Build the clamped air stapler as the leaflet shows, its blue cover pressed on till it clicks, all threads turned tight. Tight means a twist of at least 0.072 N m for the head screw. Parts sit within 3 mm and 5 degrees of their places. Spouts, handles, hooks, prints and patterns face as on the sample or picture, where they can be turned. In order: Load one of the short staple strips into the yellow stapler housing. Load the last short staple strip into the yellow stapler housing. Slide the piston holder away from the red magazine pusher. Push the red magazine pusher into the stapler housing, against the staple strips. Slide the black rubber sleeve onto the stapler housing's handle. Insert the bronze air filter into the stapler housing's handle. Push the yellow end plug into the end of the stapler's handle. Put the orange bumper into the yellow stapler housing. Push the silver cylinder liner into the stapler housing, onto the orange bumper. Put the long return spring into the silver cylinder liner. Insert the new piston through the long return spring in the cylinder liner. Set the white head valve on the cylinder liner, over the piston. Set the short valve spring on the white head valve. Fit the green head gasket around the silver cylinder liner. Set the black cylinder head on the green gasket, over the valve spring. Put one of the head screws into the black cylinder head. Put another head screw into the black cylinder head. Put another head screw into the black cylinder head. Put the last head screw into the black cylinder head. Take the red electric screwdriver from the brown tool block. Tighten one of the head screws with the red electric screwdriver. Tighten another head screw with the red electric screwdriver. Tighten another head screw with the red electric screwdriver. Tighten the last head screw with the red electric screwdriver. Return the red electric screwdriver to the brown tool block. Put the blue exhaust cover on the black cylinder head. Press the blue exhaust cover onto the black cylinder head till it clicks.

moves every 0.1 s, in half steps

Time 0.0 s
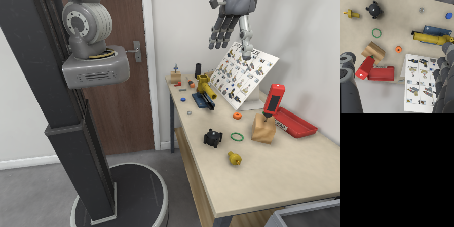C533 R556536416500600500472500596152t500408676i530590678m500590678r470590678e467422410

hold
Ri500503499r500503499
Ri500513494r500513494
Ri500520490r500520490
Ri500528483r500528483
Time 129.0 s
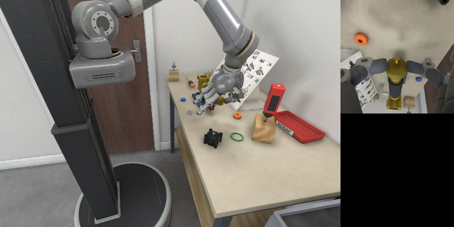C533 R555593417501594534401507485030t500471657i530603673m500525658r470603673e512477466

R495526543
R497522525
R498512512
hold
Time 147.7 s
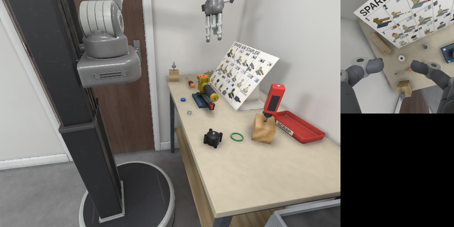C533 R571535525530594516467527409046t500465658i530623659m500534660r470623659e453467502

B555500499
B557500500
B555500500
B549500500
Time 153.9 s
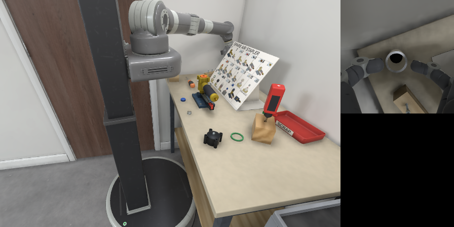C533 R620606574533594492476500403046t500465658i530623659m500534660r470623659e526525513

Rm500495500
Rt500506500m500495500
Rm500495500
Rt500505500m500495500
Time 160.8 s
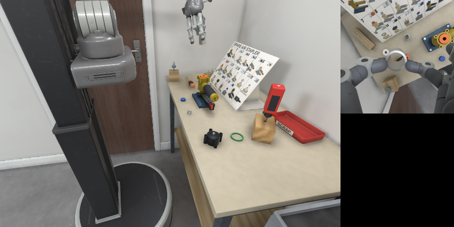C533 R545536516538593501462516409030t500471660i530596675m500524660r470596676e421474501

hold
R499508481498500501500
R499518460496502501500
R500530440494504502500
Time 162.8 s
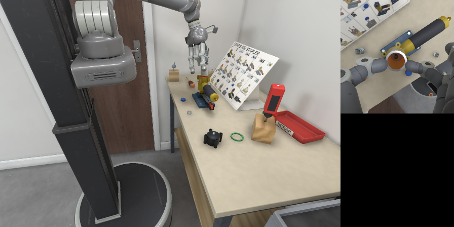C533 R544567476531594483453500412030t500471660i530595676m500524660r470595676e428482506

R500504500500500496500
R500506500
R498510501
R500514500
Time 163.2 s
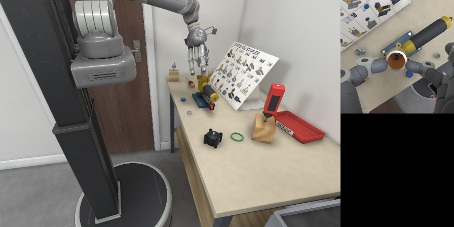C533 R544569476533593483453501412030t500471659i530595676m500525661r470594676e427483506

R500516500
R500520500
R500520500
R499518498t500528481m500459470
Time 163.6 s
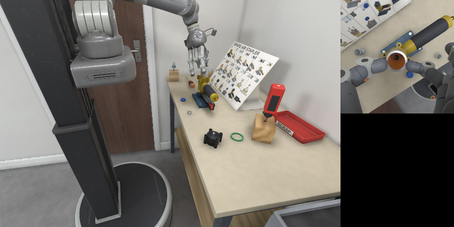C533 R544570476533593483453501411030t500471659i530595676m500525660r470594676e427484506

hold
hold
R502522499
R502526499
R503530497
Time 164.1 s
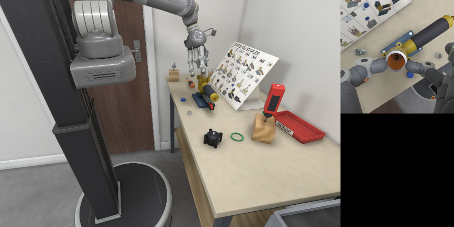C533 R544571476534593484454501411031t500470659i530595676m500524659r470594676e427484506

R503530497
R503530497t500529483m500460473
R505530496
hold
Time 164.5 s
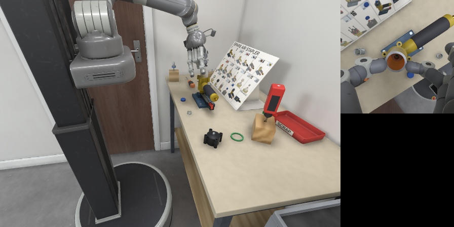C533 R544571476534593484454502411031t500470658i530595676m500524658r470594676e427484506

hold
R505538496
R505546496e513530510
R506552493497500503500
R509558490
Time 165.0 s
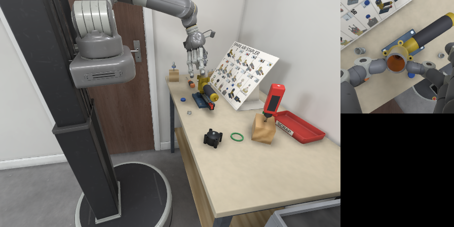C533 R543573477534593485454502411033t500470656i530595676m500525657r470594676e427486507

R509562486
R509566484t500528489m500458475
R510568481
R513556489
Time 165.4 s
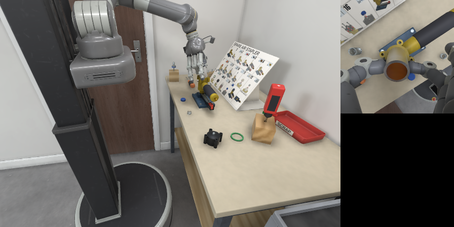C533 R544580476533593483454500411033t500471655i530595676m500526657r470594676e428490508

R506532493
hold
hold
R504526494
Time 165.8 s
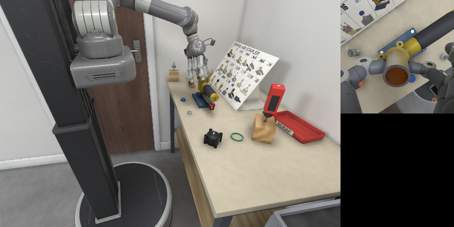C533 R544581476533593483454500411033t500470655i530595676m500526657r470594676e429491508

R505530496
R505532496
R503532497
R503532497
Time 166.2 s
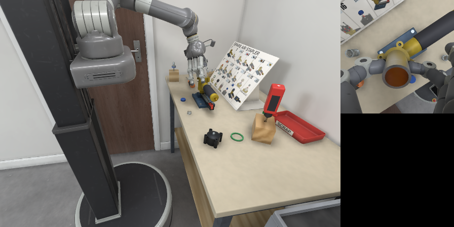C533 R544583476533593483454500411033t500470656i530595676m500526657r470594676e429492509

hold
hold
hold
R501520497
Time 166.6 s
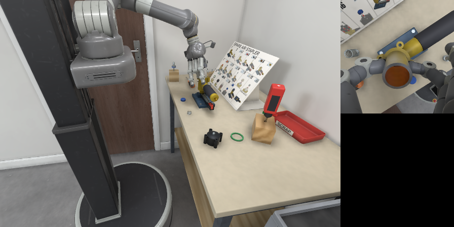C533 R545584476533593484454501411032t500470656i530595676m500526657r470594676e430492509

R501522497
hold
hold
hold
R501522497
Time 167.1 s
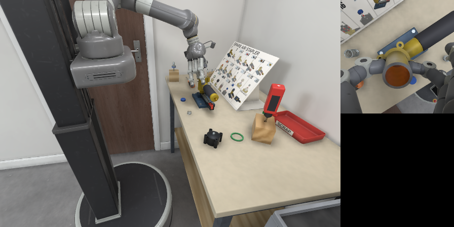C533 R545584476533593484454501411032t500470656i530595676m500526657r470594676e430492509

R501524497
hold
R499524498
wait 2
R499518498
R500510500
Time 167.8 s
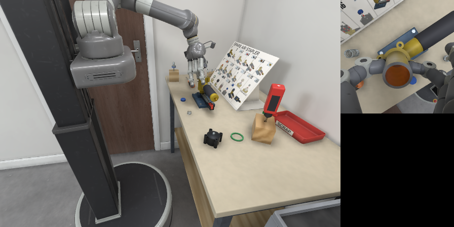C533 R545584476533593484454501411032t500470656i530595676m500526658r470594676e430492509

R500504500
R500502500t500522490m500467482
R502502499t500507497m500487495
Rt500499499m500499499
Rt500497499m500501499
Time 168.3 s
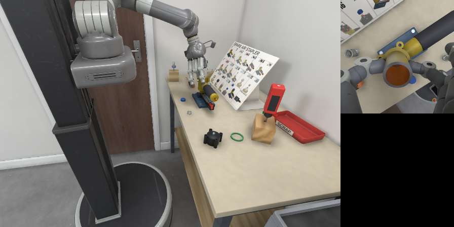C533 R545584476532593483454500411034t500470657i530595676m500527659r470594676e430492509

Rm500501499
hold
Rt500499500
Rm500499500
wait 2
R500492500501498502500t500497501i500511494m500504501r500511494
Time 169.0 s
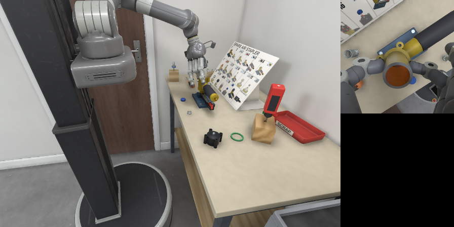C533 R545584476533593483454500411038t500467656i530595676m500528658r470594676e430492509

R498482501503498503500i500520489m500506502r500517491
R498478501505500507500t500498501i500520488m500506502r500517491
R497480499506500509500t500499501i500518488m500503501r500516490
R497480499506500509500i500512491r500514489
